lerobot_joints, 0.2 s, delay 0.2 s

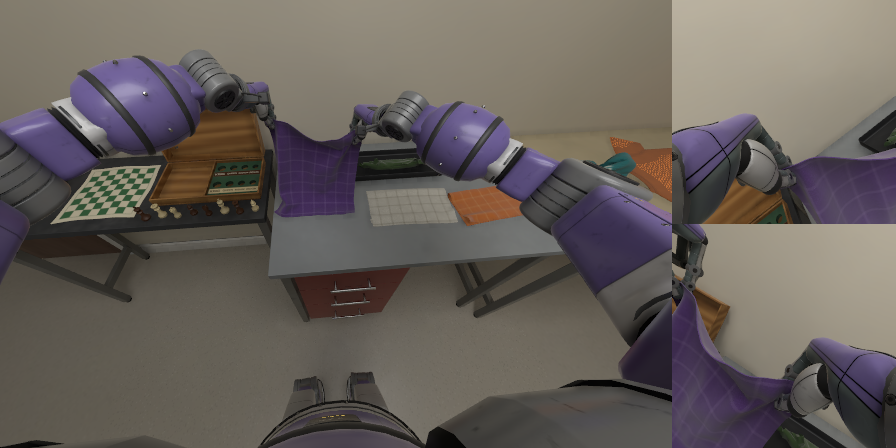R joints 68 35 -67 83 34 -43 50, 628 -106 1045, 30 21 -93, 94 13 33, 0, tips 14 41 125, 25 48 125, 7 49 126, -10 43 56. L joints 85 34 -82 77 47 -45 49, 650 118 1094, 25 -12 -96, -95 14 -27, 0, tips 18 -39 125, 23 -50 125, 6 -43 123, -11 -43 56. Torso joints 541. Base. Head -5 55. Camera 73 -6 1425, 57 -5 -82, -9 -100 0
{"right_j1.pos": 67.9, "right_j2.pos": 35.2, "right_j3.pos": -67.2, "right_j4.pos": 82.9, "right_j5.pos": 33.8, "right_j6.pos": -42.6, "right_j7.pos": 50.4, "right_grip.pos": 0, "right_thumb_x.pos": 14.1, "right_thumb_y.pos": 40.6, "right_thumb_z.pos": 124.5, "right_index_x.pos": 25.0, "right_index_y.pos": 47.8, "right_index_z.pos": 124.9, "right_middle_x.pos": 7.0, "right_middle_y.pos": 48.7, "right_middle_z.pos": 126.1, "right_ring_x.pos": -9.8, "right_ring_y.pos": 42.7, "right_ring_z.pos": 56.1, "left_j1.pos": 85.3, "left_j2.pos": 34.2, "left_j3.pos": -82.4, "left_j4.pos": 77.2, "left_j5.pos": 47.3, "left_j6.pos": -45.1, "left_j7.pos": 49.1, "left_grip.pos": 0, "left_thumb_x.pos": 17.8, "left_thumb_y.pos": -39.2, "left_thumb_z.pos": 124.7, "left_index_x.pos": 22.5, "left_index_y.pos": -49.7, "left_index_z.pos": 125.5, "left_middle_x.pos": 5.8, "left_middle_y.pos": -42.6, "left_middle_z.pos": 122.6, "left_ring_x.pos": -10.7, "left_ring_y.pos": -42.7, "left_ring_z.pos": 55.8, "t1.pos": 541.1, "forward.pos": 0.0, "left.pos": 0.0, "turn_left.pos": 0.0, "pan.pos": -4.9, "tilt.pos": 54.9}

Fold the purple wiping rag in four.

{"right_j1.pos": 66.1, "right_j2.pos": 31.8, "right_j3.pos": -66.7, "right_j4.pos": 75.5, "right_j5.pos": 29.4, "right_j6.pos": -35.4, "right_j7.pos": 50.0, "right_grip.pos": 0, "right_thumb_x.pos": 18.3, "right_thumb_y.pos": 70.1, "right_thumb_z.pos": 110.3, "right_index_x.pos": 18.9, "right_index_y.pos": 34.4, "right_index_z.pos": 118.5, "right_middle_x.pos": 3.8, "right_middle_y.pos": 32.6, "right_middle_z.pos": 116.5, "right_ring_x.pos": -9.8, "right_ring_y.pos": 42.8, "right_ring_z.pos": 56.1, "left_j1.pos": 82.2, "left_j2.pos": 32.6, "left_j3.pos": -83.2, "left_j4.pos": 72.4, "left_j5.pos": 41.5, "left_j6.pos": -37.4, "left_j7.pos": 51.5, "left_grip.pos": 0, "left_thumb_x.pos": 18.1, "left_thumb_y.pos": -69.5, "left_thumb_z.pos": 110.3, "left_index_x.pos": 19.2, "left_index_y.pos": -33.9, "left_index_z.pos": 118.6, "left_middle_x.pos": 4.3, "left_middle_y.pos": -34.6, "left_middle_z.pos": 117.7, "left_ring_x.pos": -10.8, "left_ring_y.pos": -42.7, "left_ring_z.pos": 55.7, "t1.pos": 541.0, "forward.pos": 0.1, "left.pos": -0.1, "turn_left.pos": 0.0, "pan.pos": -4.9, "tilt.pos": 54.9}
